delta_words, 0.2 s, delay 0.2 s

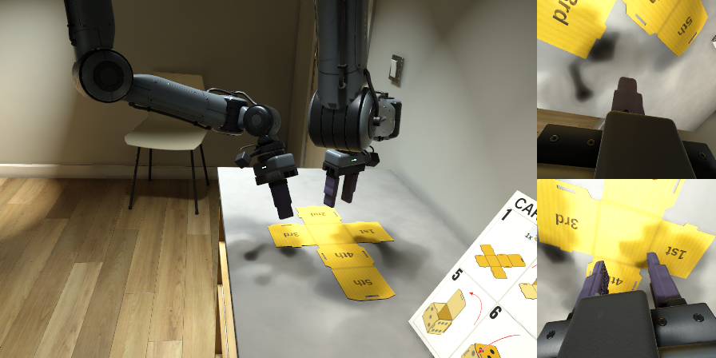R 200 454 992, -4 100 -3, 79 5 62, 50. L 69 452 895, 31 87 -39, 53 -50 -69, 0. Base. Camera 551, 3 39 92, 100 -7 0

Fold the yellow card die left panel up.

R right 1 tipaway 0 L right 1 tipaway 0 open 1 B589526371
